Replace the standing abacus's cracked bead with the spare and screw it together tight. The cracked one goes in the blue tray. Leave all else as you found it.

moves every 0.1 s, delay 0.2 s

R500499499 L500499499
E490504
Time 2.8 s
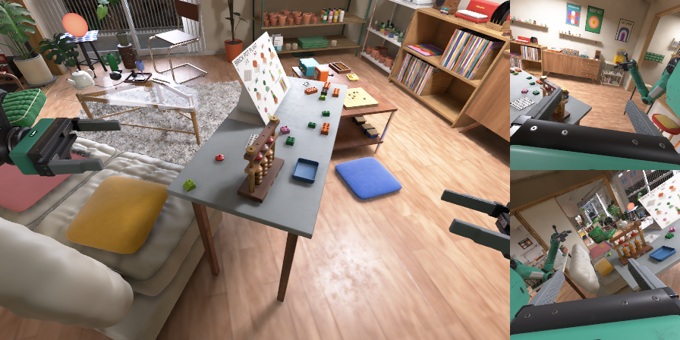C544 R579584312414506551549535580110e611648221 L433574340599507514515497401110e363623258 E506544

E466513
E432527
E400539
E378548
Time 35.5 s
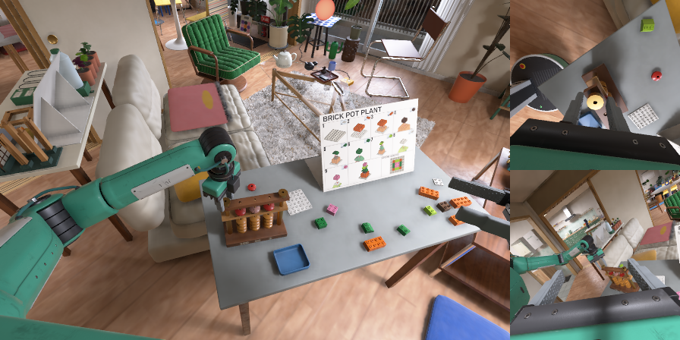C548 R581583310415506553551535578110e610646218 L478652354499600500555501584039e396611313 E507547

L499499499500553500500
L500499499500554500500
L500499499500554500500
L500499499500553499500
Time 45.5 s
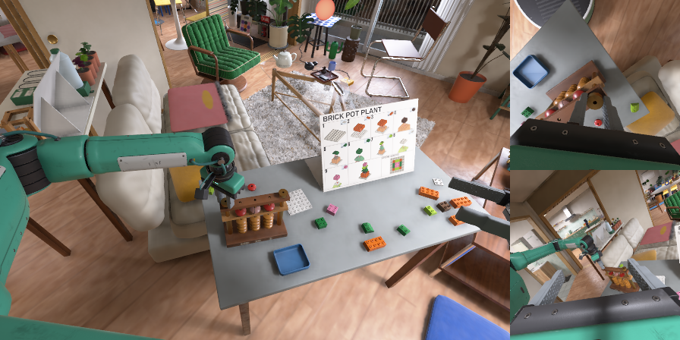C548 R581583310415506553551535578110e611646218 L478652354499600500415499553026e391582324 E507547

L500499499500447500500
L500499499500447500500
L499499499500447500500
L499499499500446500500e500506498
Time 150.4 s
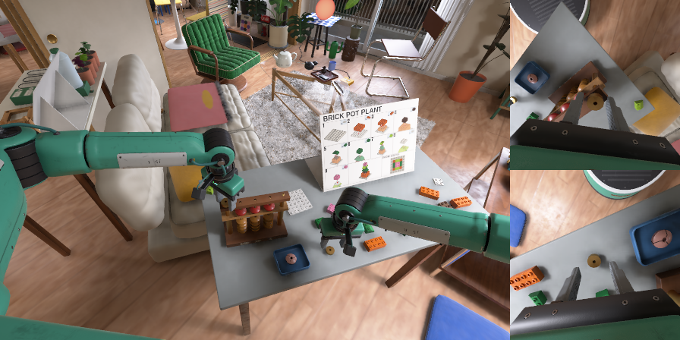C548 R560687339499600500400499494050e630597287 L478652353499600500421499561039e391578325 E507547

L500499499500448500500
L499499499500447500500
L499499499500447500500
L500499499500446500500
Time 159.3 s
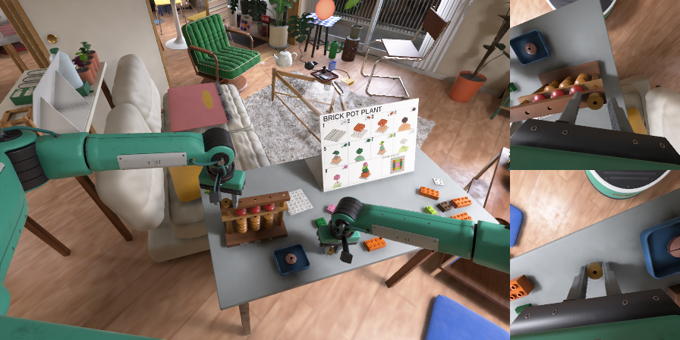C548 R560697339499600499400499493026e627601287 L478652353500600500402500520046e391580324 E507547

R498471501500498500500 L489475495502479495500e479490490
R494459503500496500500 L482480493503466492500e469494482
R488453506500494500500 L478488491502459489500e464501475
R481451509500492500500 L477494490501457487500e462505470
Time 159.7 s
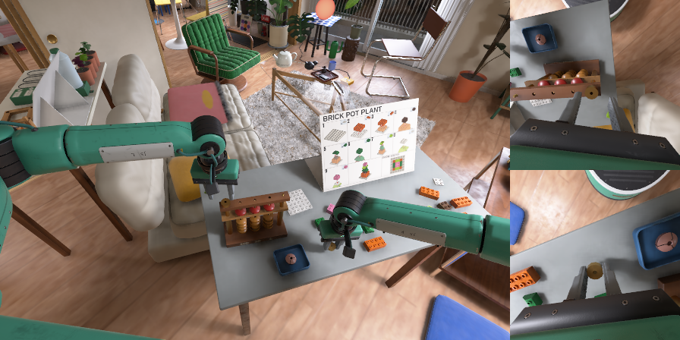C548 R559688339498600500400498490026e629598287 L475642352504600503400504499046e386576322 E507547

R477453512500491500500 L478498491500457487500e465506469
R474455515500490500500 L479499492498456486503e468506468
R471458517500489500500 L480499492496457484500e469504466
R468461518500489500500 L480500492494458483500e471502465
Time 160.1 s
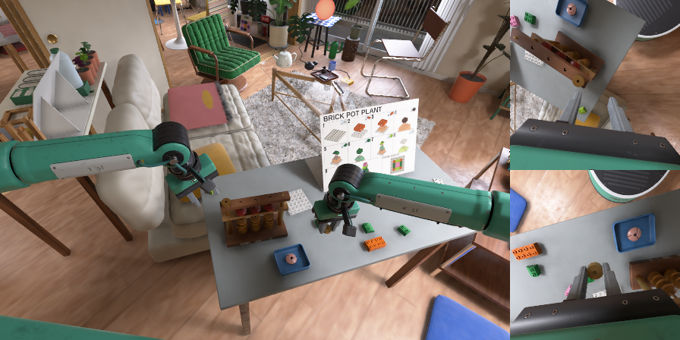C548 R551667344498600500402498478026e628590293 L465640348519598512423522440049e371577310 E507547

R466463519500490500500 L480500492493459482500
R463466520501490500500 L480499491492459481500
R461469521501491500500 L479499491490459481500
R462479521500492500500 L478499490489462481500
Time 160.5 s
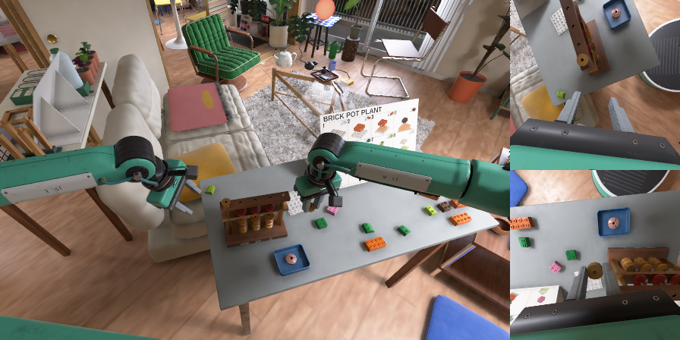C548 R537651352499600499407498463026e619583303 L457640345534592520481527406049e357578294 E507547

R465492520500494500500 L476498490488465481500
R475502514501496500500 L479498491490472484500
R490508505 L484497493493481489500
R500509500501499501500 L491497494496490494500
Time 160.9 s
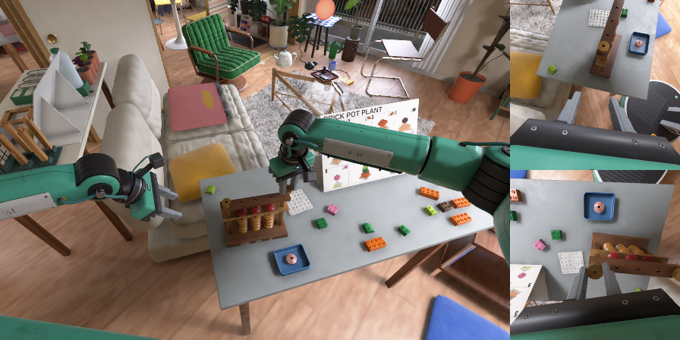C548 R521644361499600499412499453026e603579313 L446640342545585528541508409049e347574277 E507547

R502505499
hold
L501500500500500500500
hold
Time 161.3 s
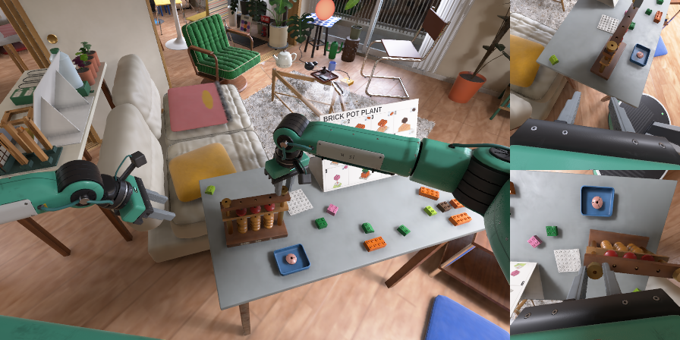C548 R520647362498600500413499451026e600581315 L443639340548582530553500415049e344571270 E507547

hold
hold
R502499498
R503499498 L502499498
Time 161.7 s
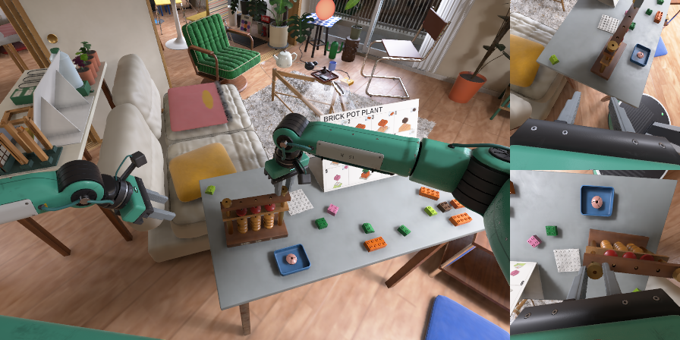C548 R520647362498600500413499451026e600581314 L443639340548582530553500415049e344571269 E507547

hold
R502499499
hold
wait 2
R502500499
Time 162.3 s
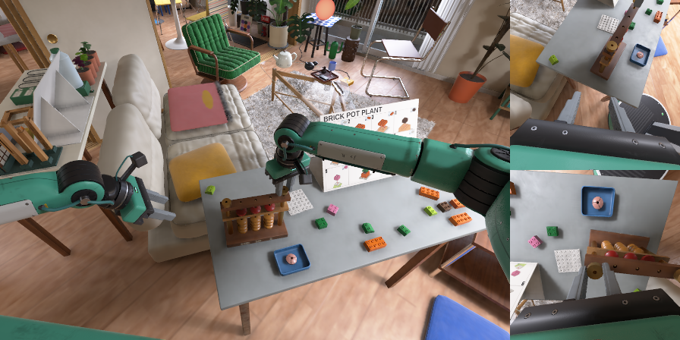C548 R520647362498600500413499451026e601581314 L443639340548582530553500415049e344571270 E507547

R502503499
R501505498
R501505498
R501504499
R501503499
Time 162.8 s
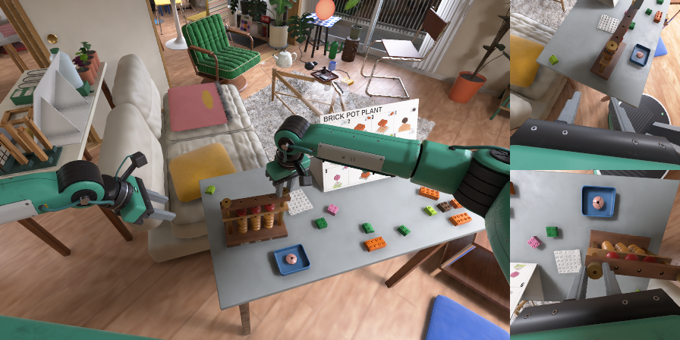C548 R520649362498600500413499451026e601581314 L443639340548582530553500415049e344571270 E507547

R501502499
hold
L501499499
hold
hold
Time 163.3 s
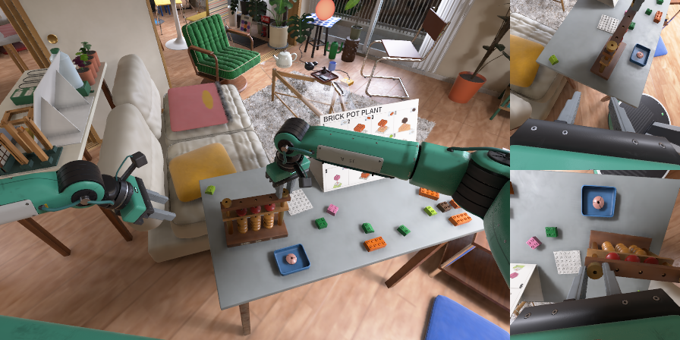C548 R521650362499600500413499451026e601582314 L443639340548582530553500415049e344571270 E507547

R501501499499522500500
R501501499499545500500
R501501499500554500500
R501501499500554500500
R501501499499554500500
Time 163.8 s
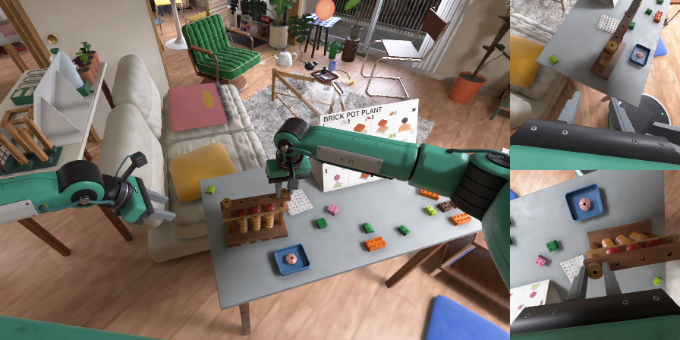C548 R521650362499600500400499492026e600583314 L443639340548582530553500415049e344571270 E507547

R501501499499554500500
R501501498500554500500
R501501498500554500500
R501501498499554500500
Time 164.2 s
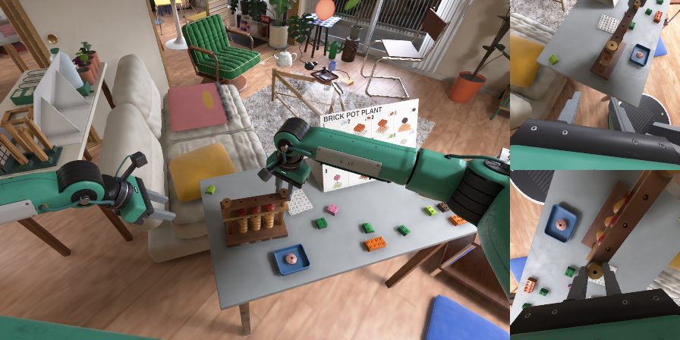C548 R521650362499600500425499566026e600587313 L443639340548582530553500415049e344571270 E507547

R501501498499554500500
R501501498499554500500
R501501498499554500500
R500501498499554500500
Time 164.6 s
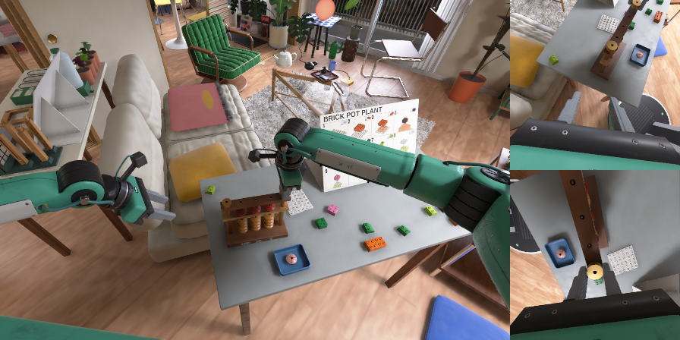C548 R521650362499600500495500600026e600590312 L443639340548582530553500415049e344571270 E507547

R500501498499554500500
R500501498499555500500
R500501498499554500500e494516496
R500501498499554501500
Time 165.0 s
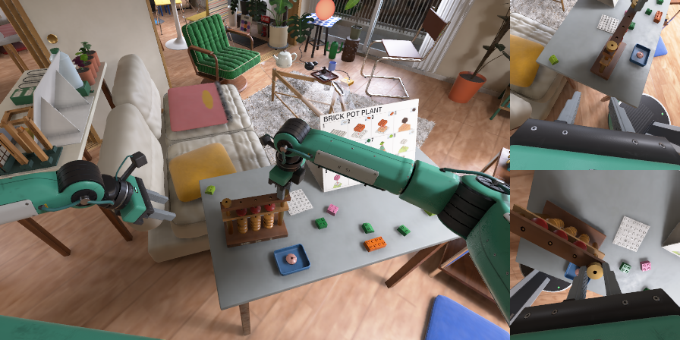C548 R520650362499600501569500572026e599594310 L443639340548582530553500415049e344571270 E507547

R500501498499554501500
R500501498499554500500
R500501498499554501500
R500501498499554501500
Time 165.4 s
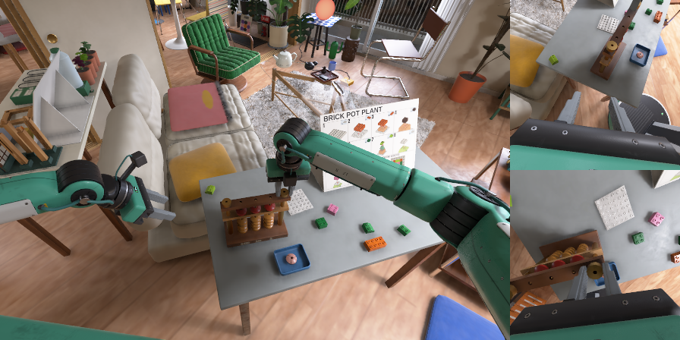C548 R521650362499600500600501500026e598600308 L443639340548582530553500415049e344571270 E507547

R500501498499554500500
R500501498499553500500
R500501498499554501500
R500501498499554500500
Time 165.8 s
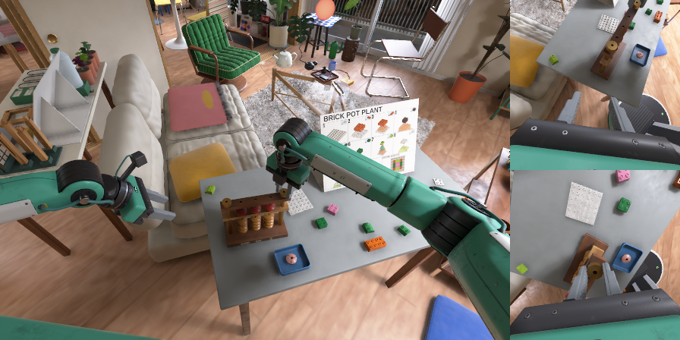C548 R521650362499600500569501428026e596606306 L443639340548582530553500415049e344571270 E507547

R500501499499551500500e488517493
R500501499499532500500
hold
R500501498500502501500
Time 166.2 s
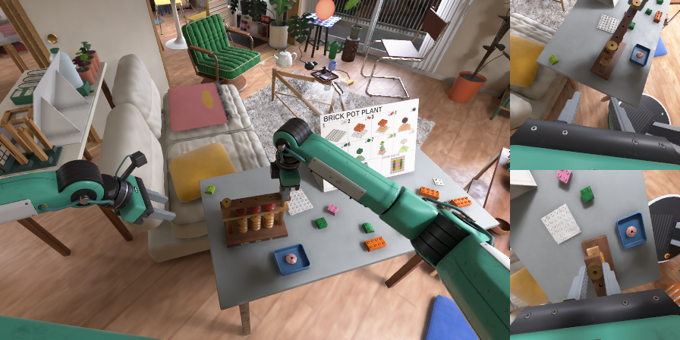C548 R521650362499600500503500400026e592612304 L443639340548582530553500415049e344571270 E507547

hold
hold
R500501498499500500513
hold
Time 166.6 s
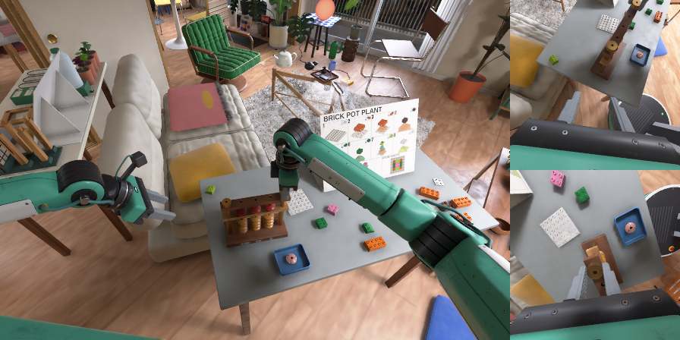C548 R521650362499600500498500400026e592613303 L443639340548582530553500415049e344571270 E507547

hold
hold
R501498499501497501500
R501499499501478501500
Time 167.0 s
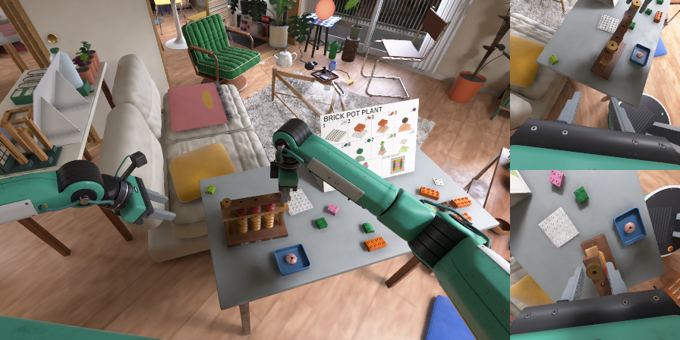C548 R520650362499600499498499400039e592614303 L443639340548582530553500415049e344571270 E507547

R501499499500458500500
R501498500500448500500
R501499499501447500500
R501499499501446501500
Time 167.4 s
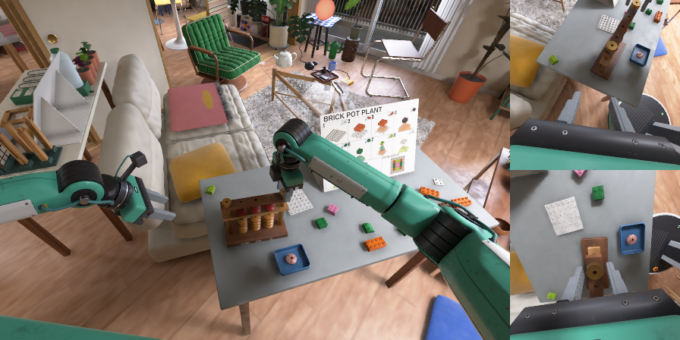C548 R520650362499600499540500408039e593611304 L443639340548582530553500415049e344571270 E507547

R501498499500446501500
R501498499500447500500
R501499499501447500500
R501499499501447501500
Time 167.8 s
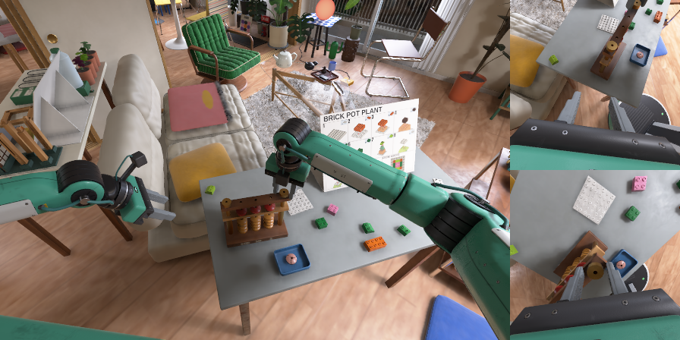C548 R520650362499600499594501466039e596604307 L443639340548582530553500415049e344571270 E507547

R501499499500447501500e502492503
R501499499500447501500
R500499498500447501500
R501499499501446500500
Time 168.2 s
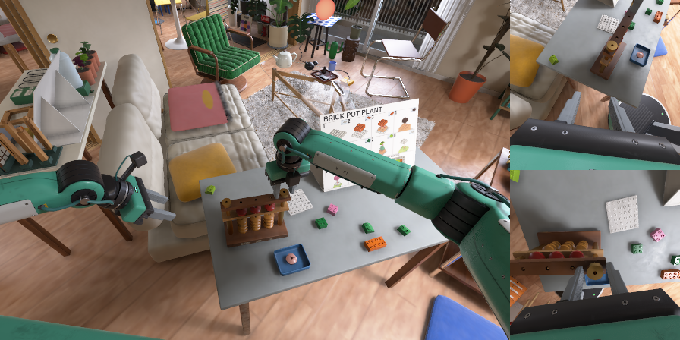C548 R520650362499600499590501543039e598598309 L443639340548582530553500415049e344571270 E507547

R501499499501447500500
R501498499501447501500
R501498499500447501500
R501499499500447500500
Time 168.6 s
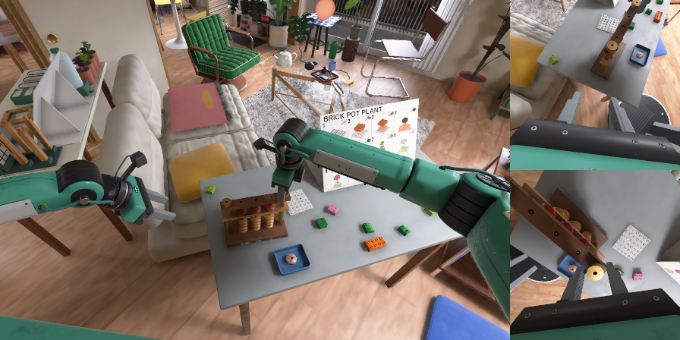C548 R520650362499600500531500595039e599593311 L443639340548582530553500415049e344571270 E507547

R500499499501446500500
R500499498500447501500
R501498499500447501500
R501499499500447500500
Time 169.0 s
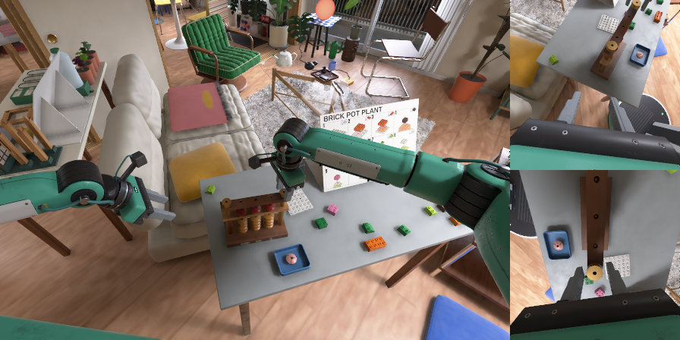C548 R520650362499600500453499588039e600589312 L443639340548582530553500415049e344571269 E507547

R501499499501447500500
R501499499501446500500
R501499499500447501500
R501499499500447501500
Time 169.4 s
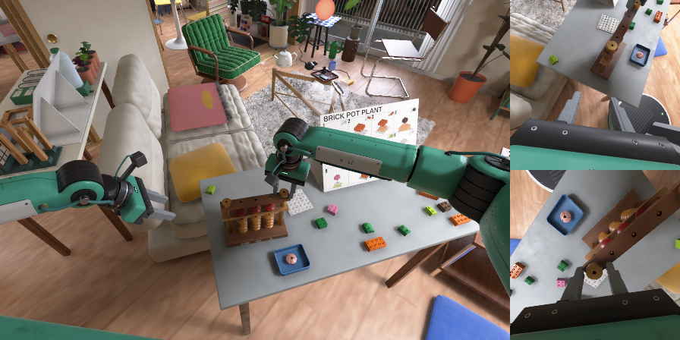C548 R520650362499600500404499527039e600585313 L443639340548582530553500415049e344571269 E507547

R501499498501450500500
R501499498501469500500
R501498499500489500500
hold
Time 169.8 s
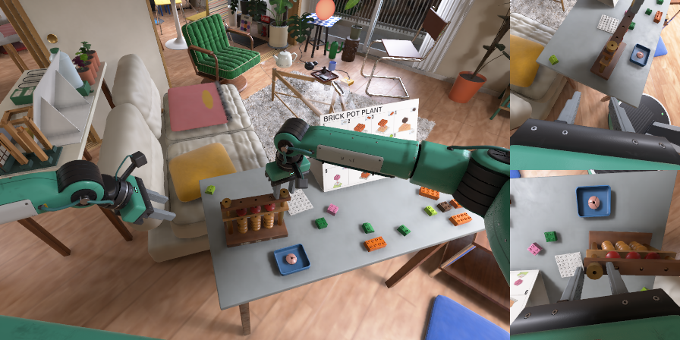C548 R520650362499600500411499455039e600581314 L443639340548582530553500415049e344571269 E507547

R501499499500500500461
hold
hold
hold
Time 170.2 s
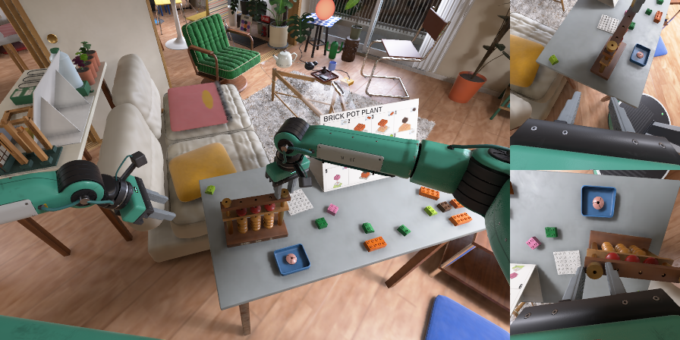C548 R520650362499600500413499451027e600581314 L443639340548582530553500415049e344571269 E507547

R500499499500504500500
R500499499500523500500
R500499499500542500500e498510498
R500499499500551500500
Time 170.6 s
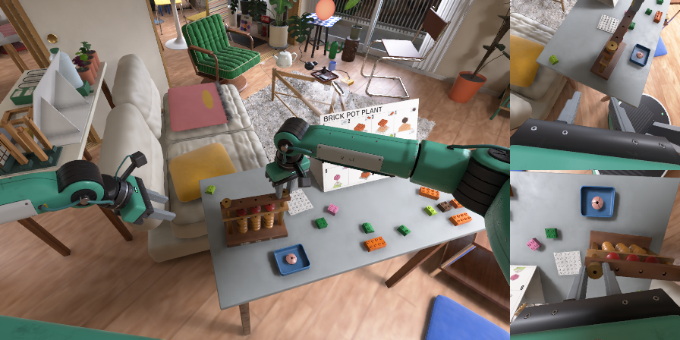C548 R520650362499600500410499457026e600581314 L443639340548582530553500415049e344571270 E507547

R500499499500553500500
R500499498499554500500
R500499498499553500500
R500499498499553500500
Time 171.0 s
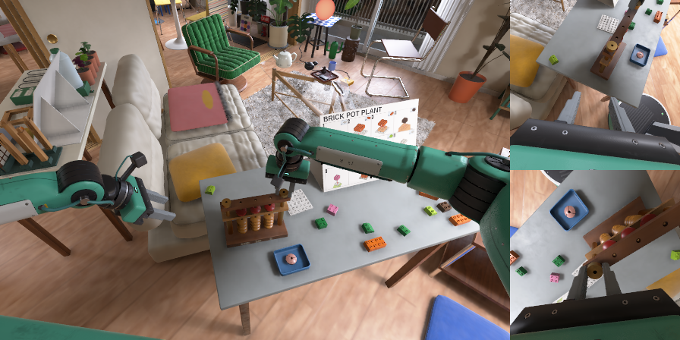C548 R520650362499600500405499532026e600585313 L443639340548582530553500415049e344571269 E507547

R500499498499554500500
R500499498499554500500
R500499498499553500500
R500499499499553500500
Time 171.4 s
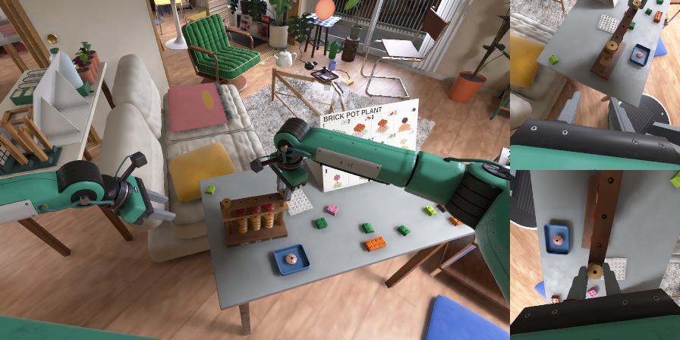C548 R520650362498600500458499591026e600588312 L443639340548582530553500415049e344571269 E507547

R500499499499553500500
R500499498499554500500
R500499498499553500500
R500499498499553500500
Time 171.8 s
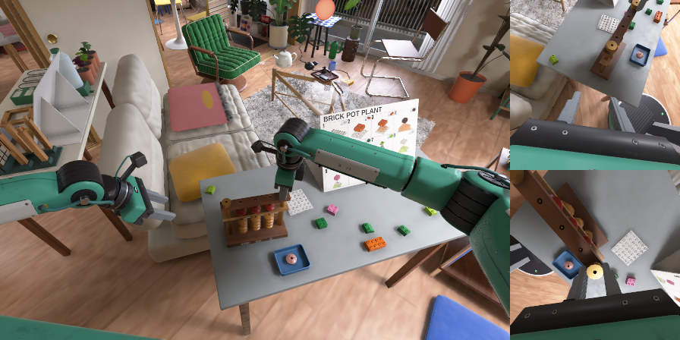C548 R520650362499600500536500593026e600592311 L443639340548582530553500415049e344571270 E507547

R500499499499553500500
R500499499499554501500
R500499498499554501500e495516495
R500499499500554500500
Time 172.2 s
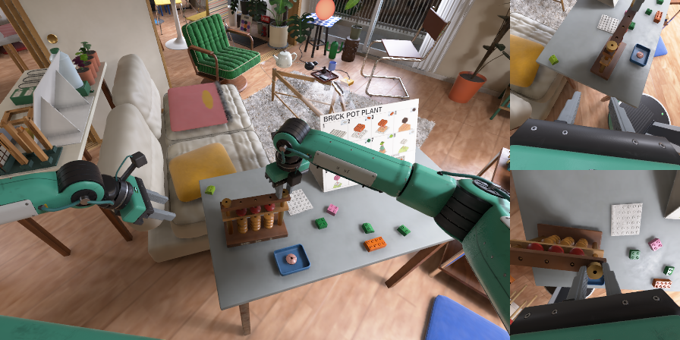C548 R520650362499600500592501539026e599597310 L443639340548582530553500415049e344571269 E507547

R500499499500553500500
R500499498499553500500
R500499498499553500500
R500499498500553500500
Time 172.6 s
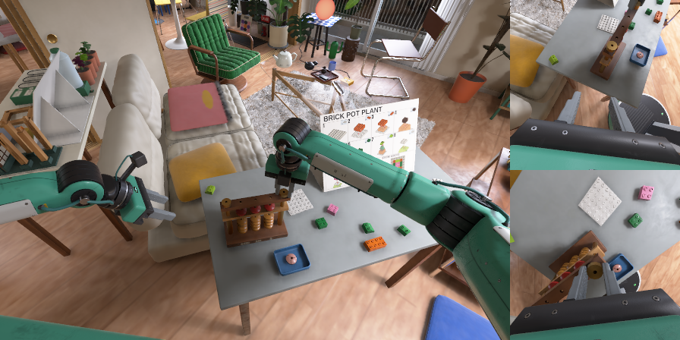C548 R520650362499600500592501460026e597602308 L443639340548582530553500415049e344571269 E507547

R500499498499553500500
R500499498499554500500
R500499498499550500500
R500499498499531500500
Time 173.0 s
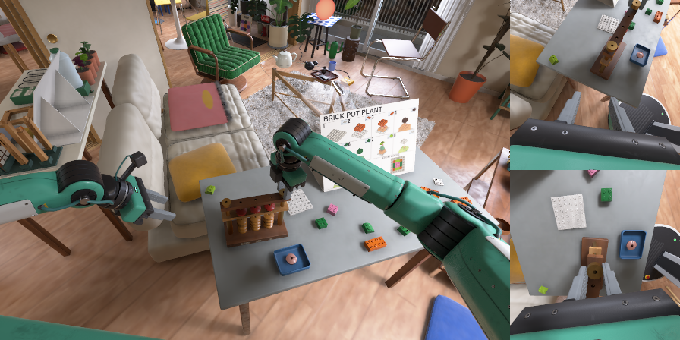C548 R520650362499600500536500407026e594608305 L443639340548582530553500415049e344571269 E507547

R500499498500511500500
hold
hold
R500499498499499500513
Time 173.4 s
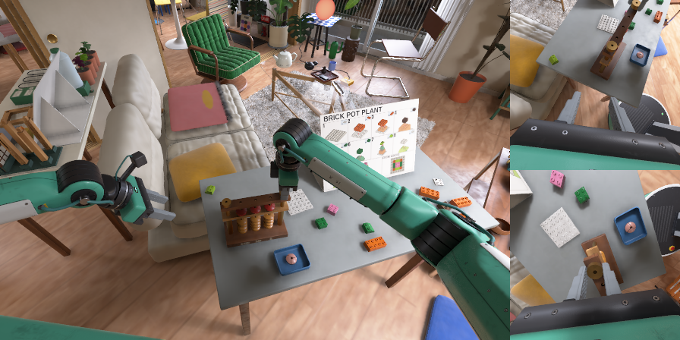C548 R520650362499600500498500400026e592612303 L443639340548582530553500415049e344571269 E507547

hold
hold
hold
R502500499500496500500
